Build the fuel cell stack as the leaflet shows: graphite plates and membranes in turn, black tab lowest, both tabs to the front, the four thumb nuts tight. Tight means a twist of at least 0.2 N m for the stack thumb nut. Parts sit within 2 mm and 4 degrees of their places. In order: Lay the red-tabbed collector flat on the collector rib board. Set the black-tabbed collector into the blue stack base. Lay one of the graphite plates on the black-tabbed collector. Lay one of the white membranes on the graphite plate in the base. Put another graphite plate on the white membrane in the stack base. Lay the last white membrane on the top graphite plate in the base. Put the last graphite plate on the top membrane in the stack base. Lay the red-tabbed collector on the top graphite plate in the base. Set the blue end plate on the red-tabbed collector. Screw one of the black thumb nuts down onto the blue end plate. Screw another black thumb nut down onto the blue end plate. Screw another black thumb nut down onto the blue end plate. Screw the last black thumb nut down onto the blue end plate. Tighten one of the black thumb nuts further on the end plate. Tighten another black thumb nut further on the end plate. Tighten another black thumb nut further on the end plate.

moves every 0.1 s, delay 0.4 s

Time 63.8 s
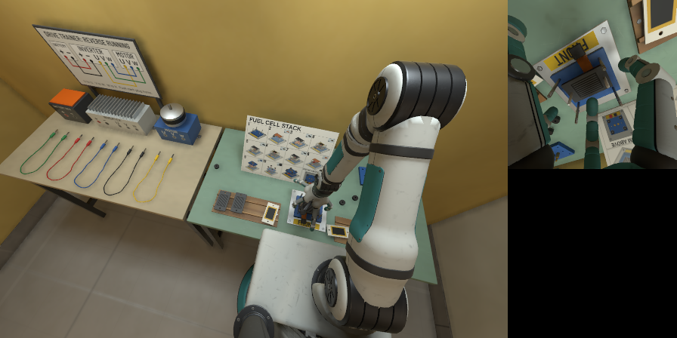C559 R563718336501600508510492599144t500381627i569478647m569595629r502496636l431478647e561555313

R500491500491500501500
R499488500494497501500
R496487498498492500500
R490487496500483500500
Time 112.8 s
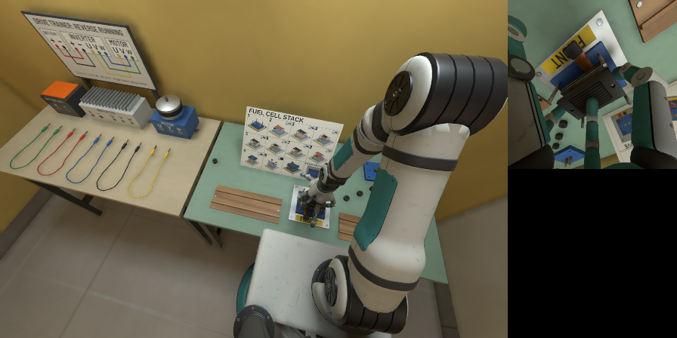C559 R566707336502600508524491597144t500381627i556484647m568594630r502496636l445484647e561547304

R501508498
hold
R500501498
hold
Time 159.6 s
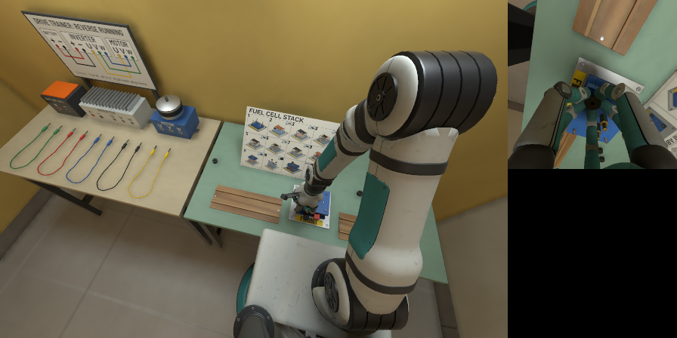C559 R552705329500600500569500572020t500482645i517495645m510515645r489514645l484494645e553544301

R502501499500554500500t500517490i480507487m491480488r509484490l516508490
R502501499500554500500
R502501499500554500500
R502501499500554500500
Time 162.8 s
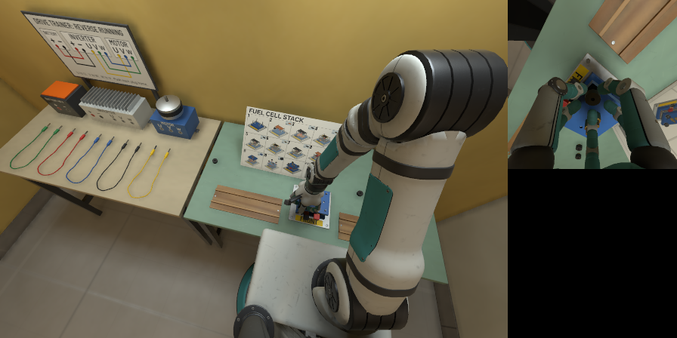C559 R552702329500600500547500588039t500473646i526491646m516522646r484522646l474491646e553542299

R501499499500447500500
R501499499500447500500
R501499499500447500500
R501499500501447500500
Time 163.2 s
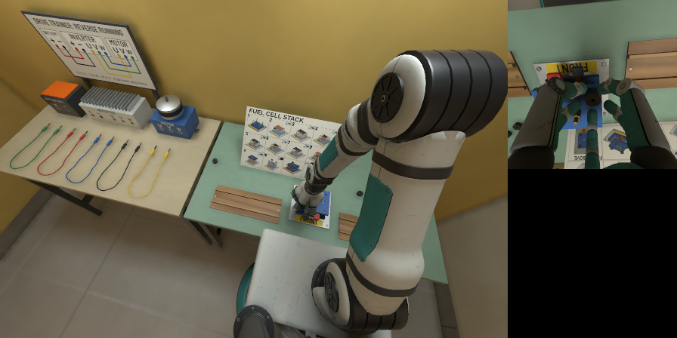C559 R552702329500600500469500595039t500472646i526491646m516522646r484522646l474491646e552542299

R501500500500447500500l497501501
R501500498500447500500
R500499498500447500500
R500499498500447500500
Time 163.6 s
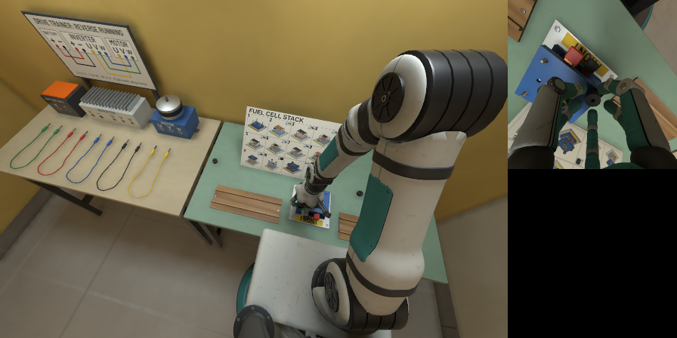C559 R552702329500600500407500536040t500472646i526491646m516522646r484522646l475491646e552542299

R501499499500447500500
R501500499500447500500
R501502499500447500500
R501504499500453500500
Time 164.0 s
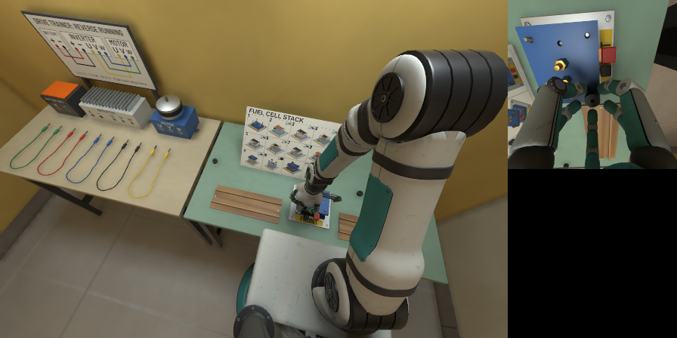C559 R552702329500600500409500460040t500472646i526491646m516522646r484522646l474492646e552542299

R501503499500473500500
hold
hold
Rl501500500
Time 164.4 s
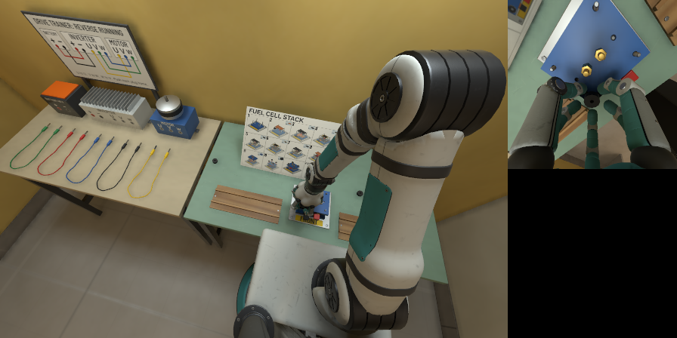C559 R552703329500600500464500407040t500472646i526491646m516522646r484522646l474492647e552543299

R500500499t500503500i497501500m498497500r502497500l504501500
R500501499t500507500i496501500m497496500r503496500l505501500
R501500499500501501500t500504500l505501500
Rt500504500i496501500m497496500r503496500l505502500
R501499498501501500500t500504500i496502500m497496500r503496500l505502500
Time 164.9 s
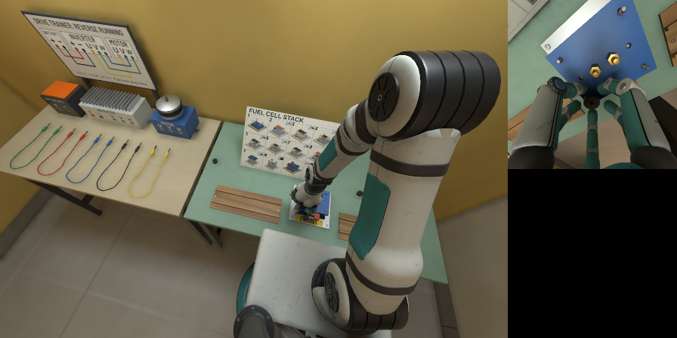C559 R552704329500600500478500402040t500472646i526491646m516522646r484522646l474492647e552543300

R500500498501503500500i496502500
R500500499500507500500t500501499i498501499m498497498r502497498l504501498
R501500499500524500500t500505496i492503495m494492494r506491494l511504493
R501501499500543500500t500506496i491503494m494492494r506490494l512504493
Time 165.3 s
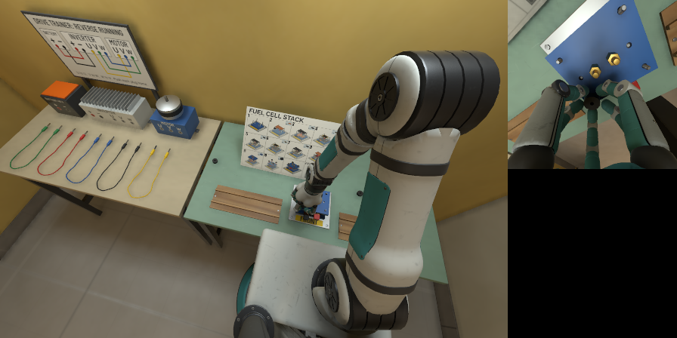C559 R552704329499600500477500403030t500478646i522493646m514519646r487519647l479493647e553544301

R501500499500551500500t500508496i489504494m492490493r507488493l514505492
R502499499500553500500t500513493i483506489m487485488r511483488l521507487
R502499499500553500500t500518489i475508482m482478481r516476480l529509479
R501499499500553500500l528509480
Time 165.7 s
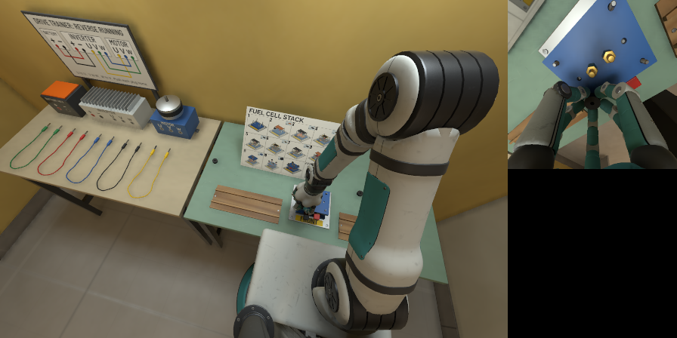C559 R552704329500600500468500405024t500480646i519494646m512516646r489516646l481494647e553544301

R501499499500553500500i476507484
R501499499500553500500m482479482
R501499499500553500500
R501499499500553500500m481480481
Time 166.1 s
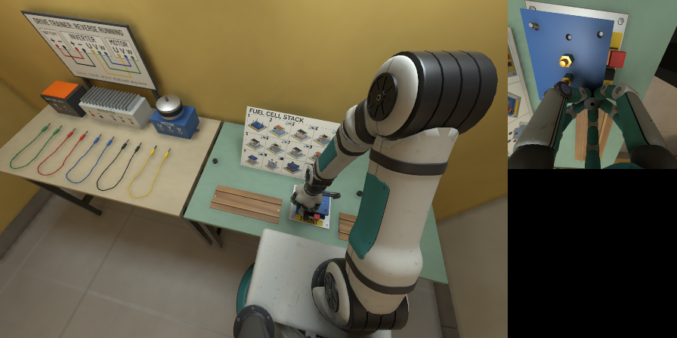C559 R552705329500600500408500462020t500483644i517495644m512514645r490516645l483494645e553544301

R501499499500553500500
R502499499500553501500
R502499499500553501500
R502499499500553500500
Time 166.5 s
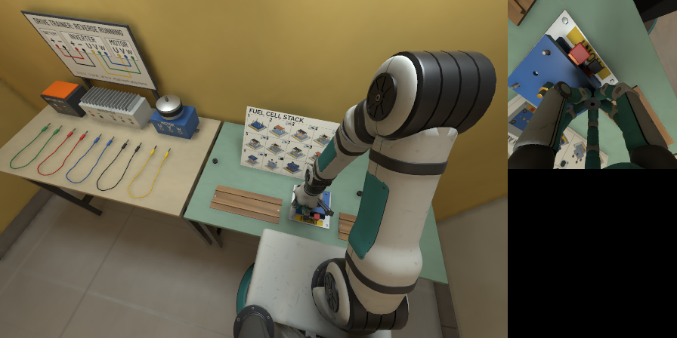C559 R552705329500600500408500539020t500483644i517495644m512514645r491515645l483494645e552544301

R502499499500553500500i475507483m480480481r514476481l526510481
R502499499500553500500
R502499499500553500500
R502499499500553500500
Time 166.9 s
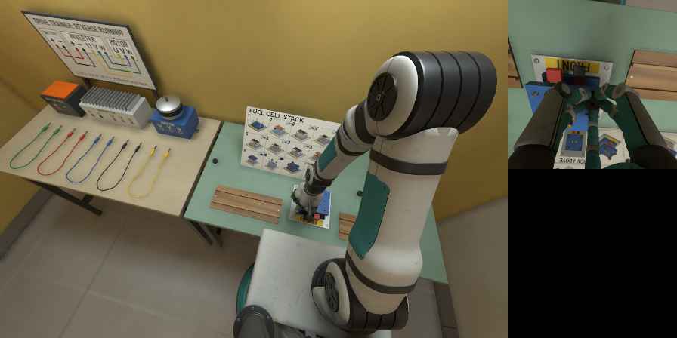C559 R552705329500600500462500593020t500483644i517495644m512514645r491515645l484494645e553544301

R502499499500553500500
R502499499500553500500
R502499499500553500500
R502499499500553500500
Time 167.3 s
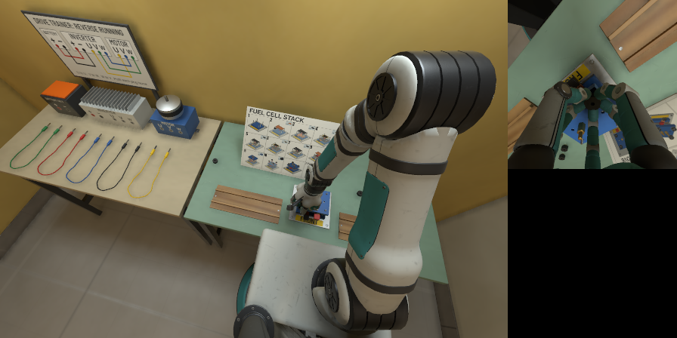C559 R552705329500600500539500592019t500483644i517495644m512513645r491515645l483494645e553544301

R502499499500553500500m479481481l526512481
R502499499500553500500
R502499499500553500500
R502499498500553500500
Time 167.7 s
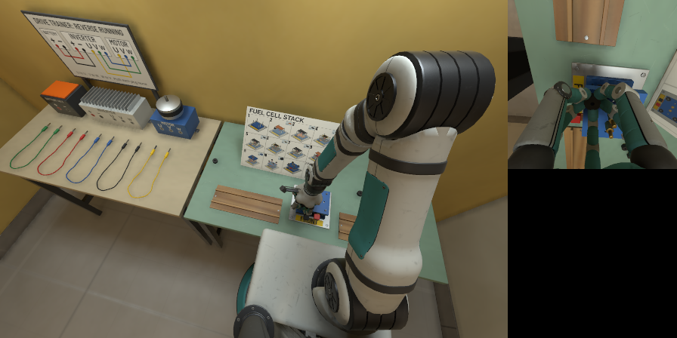C559 R552705329500600500589500546019t500483644i517495644m512513645r491515645l483494645e553544301

R502499498500553500500
R502499498500554500500i476506483
R502499498500553500500
R502499498500539500500
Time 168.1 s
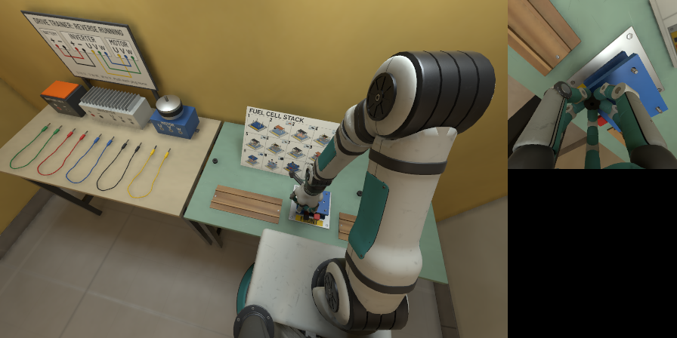C559 R552705329500600500592500461019t500483644i516495644m511514644r490515645l483493645e553544301

R501499498500518499500
Ri477506484m480482482l526513480
R502499498500500500500
Rt500515491i479505487m482484484r514479484l524512483
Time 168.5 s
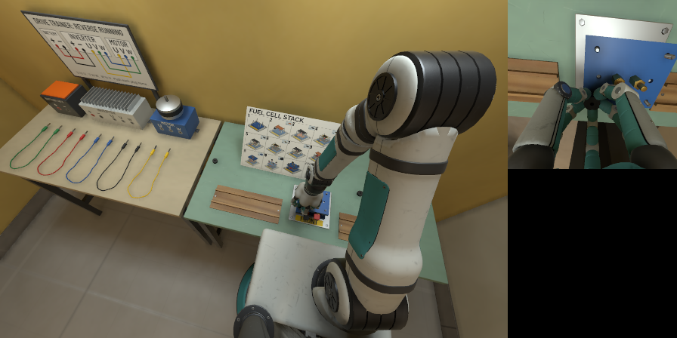C559 R552705329499600500537500407019t500483644i516495644m511514644r490515645l483493646e553544301

Rt500517490i477506485m480481482r516477481l526513480
Rt500516490i478505485m482481483r515478482l526512481
R501498498t500508496i489503494m490491493r508489493l513507493
R501497498t500499500i500500501m499500500r500499500l501500500
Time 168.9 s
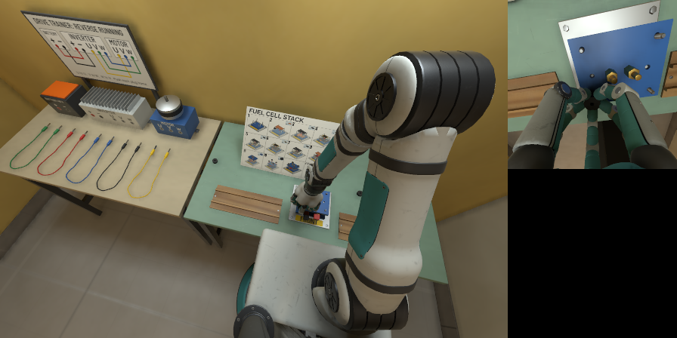C559 R552705329500600500521500402019t500483644i516495644m511514644r490515645l483493646e553544301

R501496498500498500500i501500500m500501500r499500500l499500500
R501496499500497500500r500500499
R501495499500484500500t500500499i500500499m500500499r500500499l500500499
R501494499500464500500t500499499i501500499m501501499r500501499l500500499
R501495498500451500500t500495500i505498500m503505500r497505500l496499499
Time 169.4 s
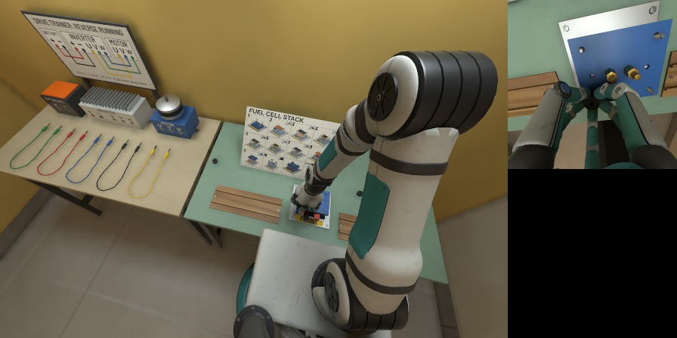C559 R552704329500600500521500402022t500481645i517495645m511515645r489516646l481493647e553544301

R501498499501447500500t500492501i508497501m504506501r496507500l493499499
R501499499501447500500t500494502i507497502m504506502r496505501l494499501
R501499499500447500500
R500499499500447500500t500499501r499501501
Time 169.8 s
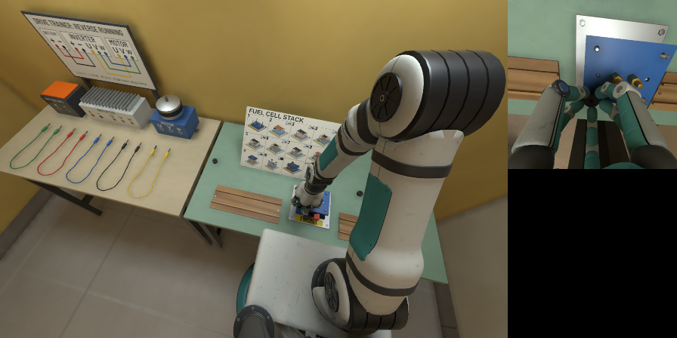C559 R552703329500600500555500416025t500479644i519495644m512516644r488517645l480492646e553543300

R500500499500447500500
R501500499500447500500t500499500
R501500501500447500500m505502501
R501499500500447500500m502501501
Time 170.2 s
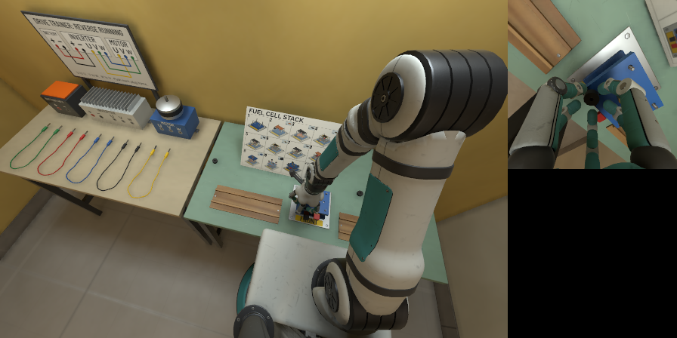C559 R552703329500600500596500470039t500473646i526492646m516522646r484522646l474491647e553542299

R501499499500447500500
R501499498500447500500
R501499498500447500500
R501499499500447500500
